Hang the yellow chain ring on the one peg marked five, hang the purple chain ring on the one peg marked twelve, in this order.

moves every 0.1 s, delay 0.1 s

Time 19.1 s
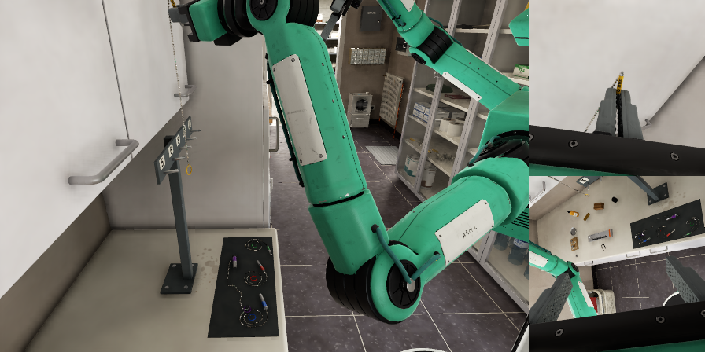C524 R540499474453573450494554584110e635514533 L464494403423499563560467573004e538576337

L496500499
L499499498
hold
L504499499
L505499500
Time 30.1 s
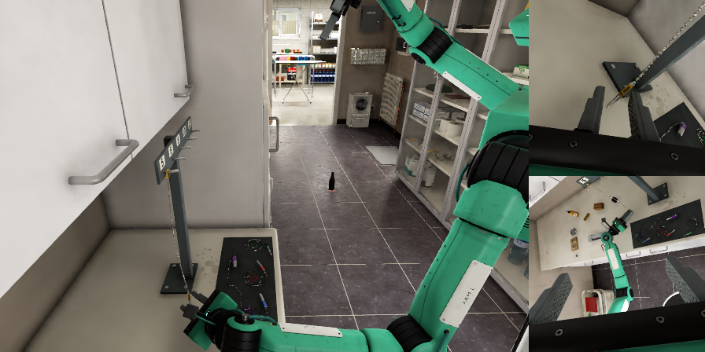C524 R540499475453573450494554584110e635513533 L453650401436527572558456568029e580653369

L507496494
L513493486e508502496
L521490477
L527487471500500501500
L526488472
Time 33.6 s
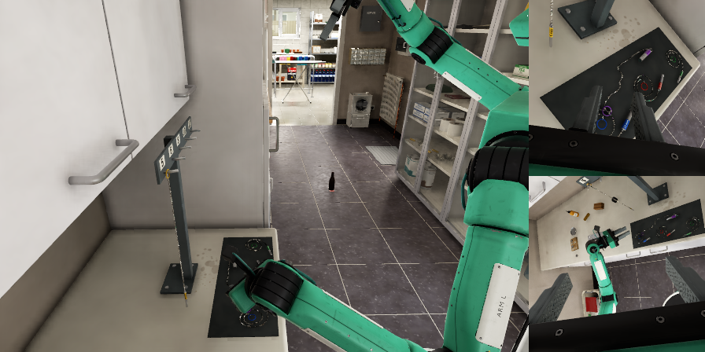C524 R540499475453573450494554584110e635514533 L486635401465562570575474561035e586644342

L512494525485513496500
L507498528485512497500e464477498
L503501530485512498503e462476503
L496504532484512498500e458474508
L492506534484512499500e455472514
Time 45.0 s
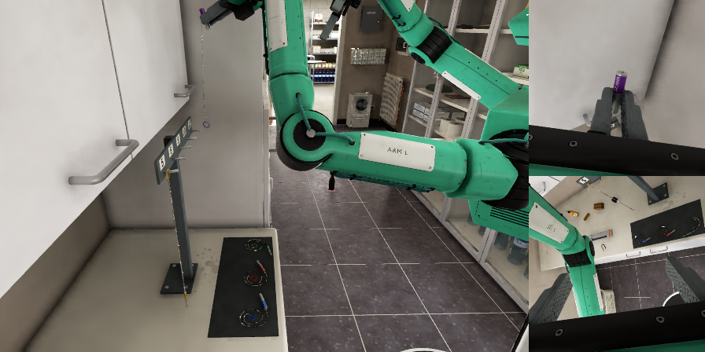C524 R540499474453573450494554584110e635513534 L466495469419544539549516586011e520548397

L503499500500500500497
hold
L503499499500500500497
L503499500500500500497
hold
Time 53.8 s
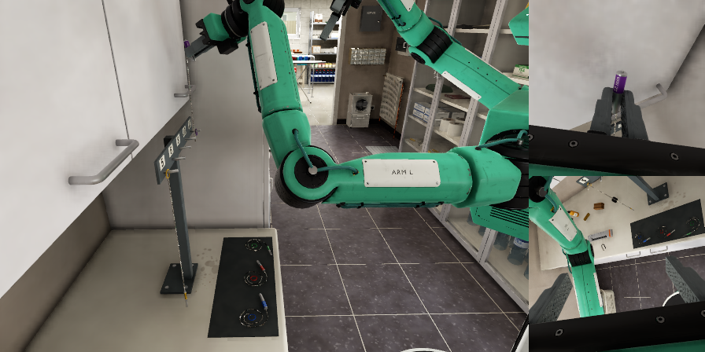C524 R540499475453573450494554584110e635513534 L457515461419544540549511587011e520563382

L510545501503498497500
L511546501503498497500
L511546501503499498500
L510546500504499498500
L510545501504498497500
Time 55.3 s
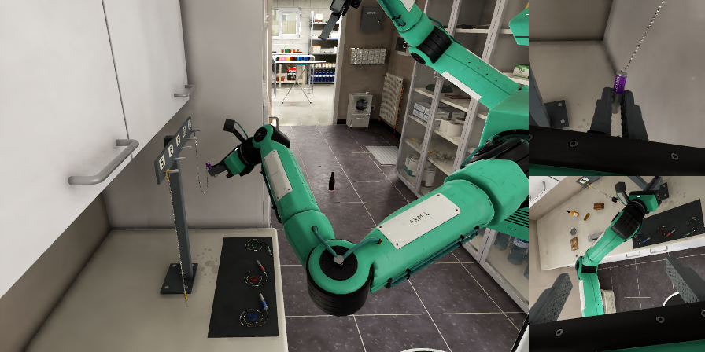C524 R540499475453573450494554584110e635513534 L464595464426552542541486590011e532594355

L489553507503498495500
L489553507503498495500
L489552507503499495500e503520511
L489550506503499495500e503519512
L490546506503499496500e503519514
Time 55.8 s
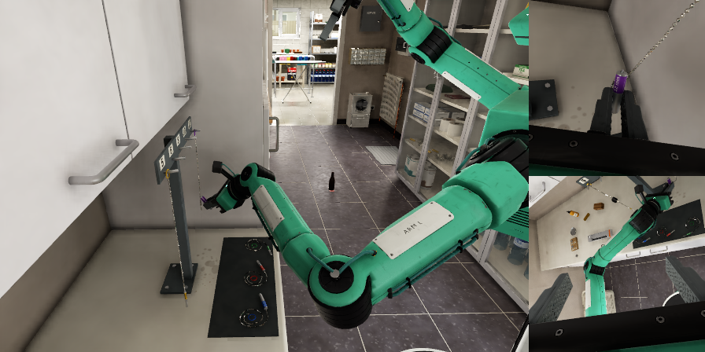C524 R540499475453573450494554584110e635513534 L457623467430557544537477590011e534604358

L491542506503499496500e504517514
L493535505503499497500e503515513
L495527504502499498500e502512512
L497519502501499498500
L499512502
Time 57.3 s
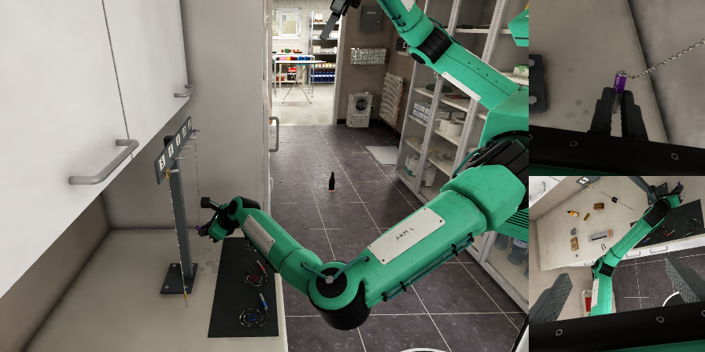C524 R540499475453573450494554584110e635513533 L451648471434560546533469589011e536613366

hold
L502499500500500500510
L502500500500500500516
hold
hold
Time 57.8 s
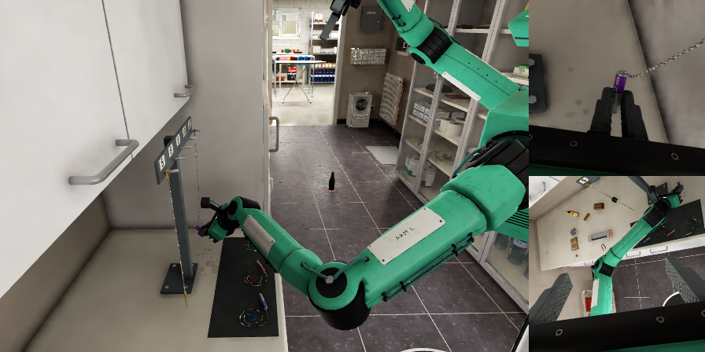C524 R540499475453573450494554584110e635514533 L451648471434560545533469589011e536613366

hold
hold
hold
L501499500500500500509
hold
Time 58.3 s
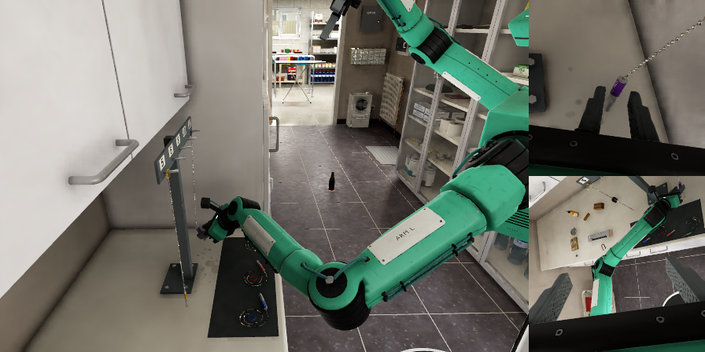C524 R540499475453573450494554584110e635514533 L451648471434560546533469589027e536614366

L503498500
L508493496
L513487491
L521479486
L527474483
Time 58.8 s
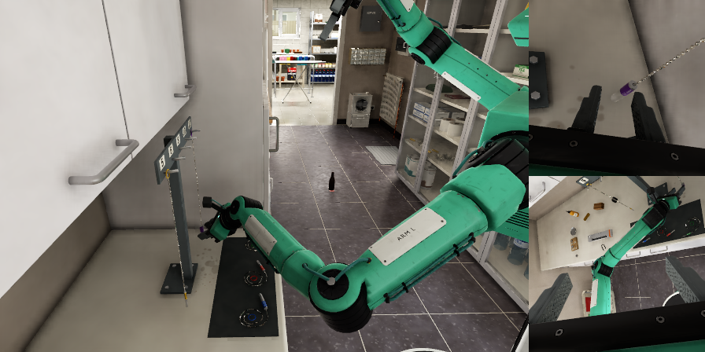C524 R540499475453573450494554584110e635514533 L453646469434560545533469589036e537612363

L527474483
L522480487
L512488493
L505495498500500500500
hold
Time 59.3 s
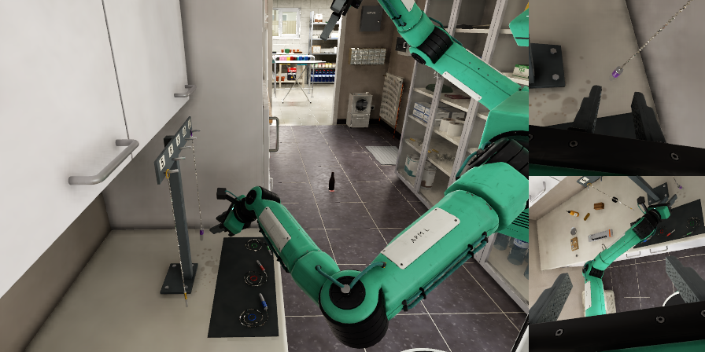C524 R540499474453573450494554584110e635514533 L464636462434560545533469589036e538606351

L501499500
hold
hold
hold
hold
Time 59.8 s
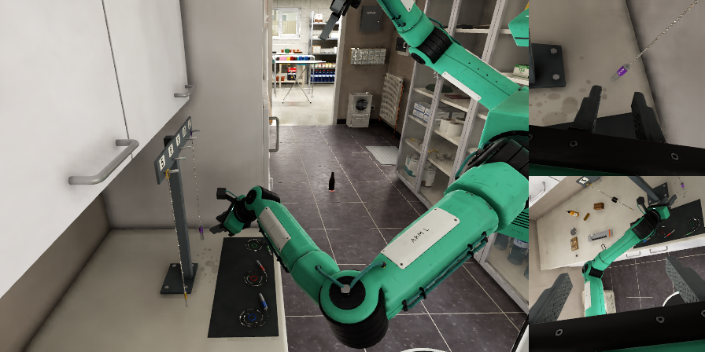C524 R540499474453573450494554584110e635514533 L464636462434560546533469589036e539606351

hold
hold
hold
hold
hold
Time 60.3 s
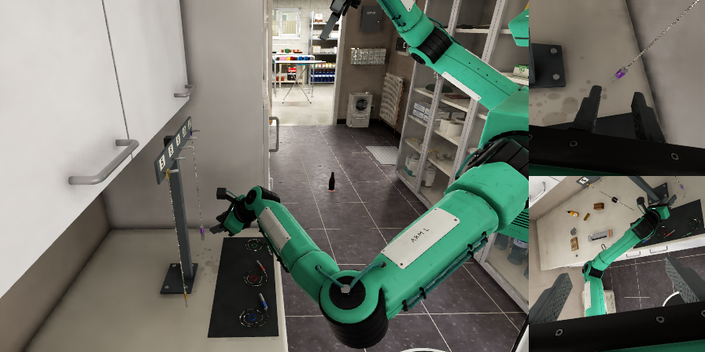C524 R540499475453573450494554584110e635514533 L464636462434560546533469589036e539606351

hold
hold
hold
hold
hold
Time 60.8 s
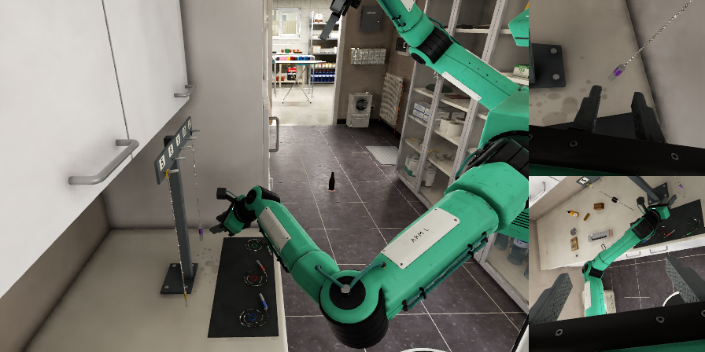C524 R540499475453573450494554584110e635514533 L464636462434560546533469589036e539606351

hold
hold
hold
hold
hold
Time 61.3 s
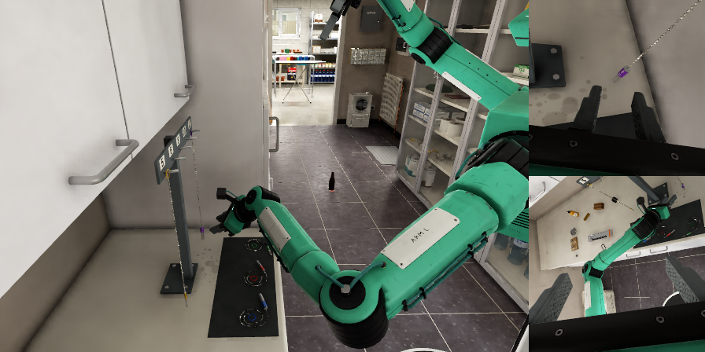C524 R540499475453573450494554584110e635514533 L464636462434560546533469589036e539606351

hold
hold
hold
hold
hold
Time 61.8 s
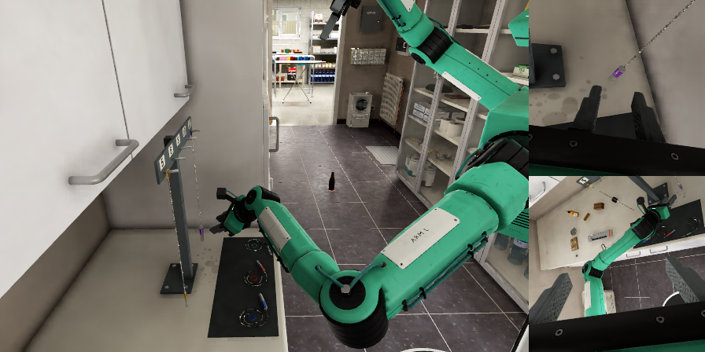C524 R540499475453573450494554584110e635514533 L464636462434560546533469589036e539606351

hold
hold
hold
hold
hold
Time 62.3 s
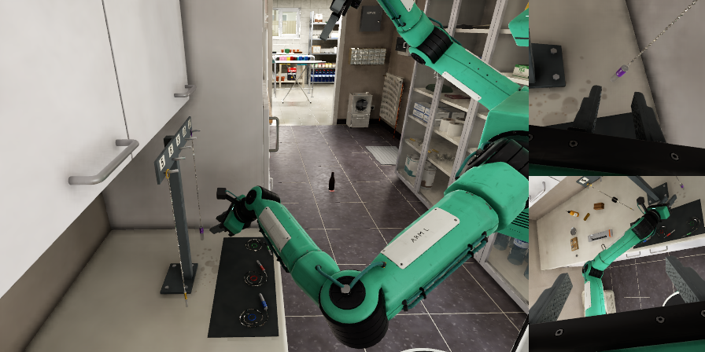C524 R540499475453573450494554584110e635514533 L464636462434560546533469589036e539606351

hold
hold
hold
hold
hold
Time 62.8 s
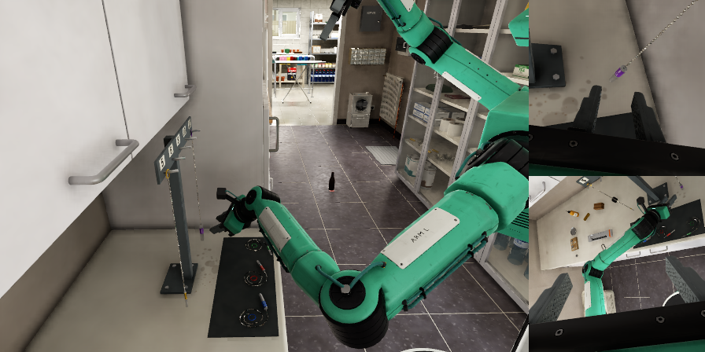C524 R540499475453573450494554584110e635514533 L464636462434560546533469589036e539606351

hold
hold
hold
hold
hold
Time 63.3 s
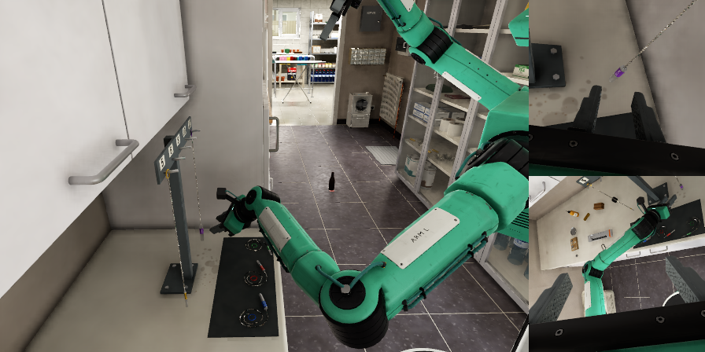C524 R540499475453573450494554584110e635514533 L464636462434560546533469589036e539606351

hold
hold
hold
hold
hold
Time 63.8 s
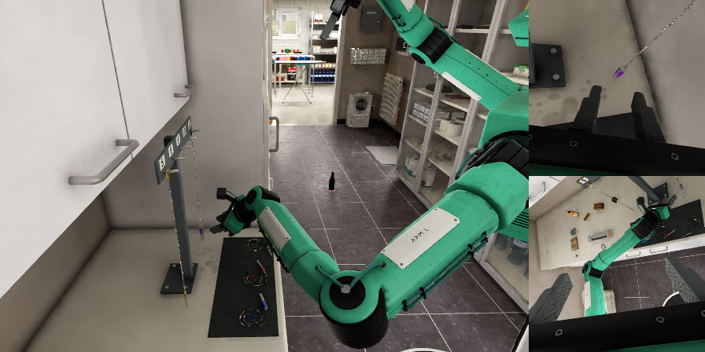C524 R540499475453573450494554584110e635514533 L464636462434560546533469589036e539606351

done
